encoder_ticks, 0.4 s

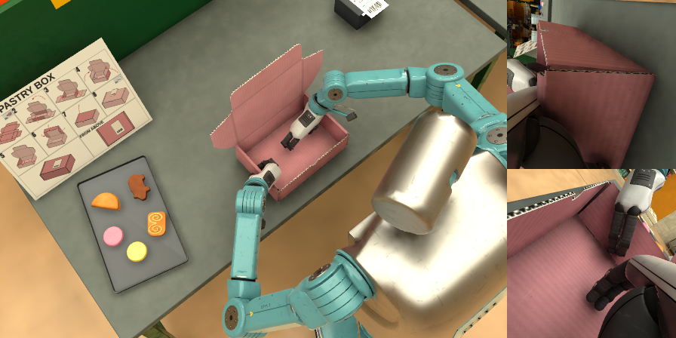R joints 67 28 -75 83 84 -53 -49, 521 -48 17, 15 1 -99, -1 100 1, 60, tips 14 9 124, 20 84 125, 5 83 125. L joints 29 35 -39 111 45 -50 -59, 509 117 29, 63 1 -78, -2 100 -1, 16, tips 12 -29 124, 21 -60 125, 4 -60 125. Torso joints 267. Base. Camera -55 454 1527, 35 -20 -91, -61 -79 -6
2813,2365,1200,2988,3001,1448,1485,60,14,9,124,20,84,125,5,83,125,2380,2449,1608,3311,2566,1477,1378,16,12,-29,124,21,-60,125,4,-60,125,267,0,0,2048

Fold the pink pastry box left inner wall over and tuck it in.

2803,2363,1196,2975,3003,1450,1470,58,15,10,124,21,83,125,5,83,125,2381,2453,1609,3320,2561,1477,1378,0,17,-62,111,20,-43,118,5,-51,121,266,0,0,2048
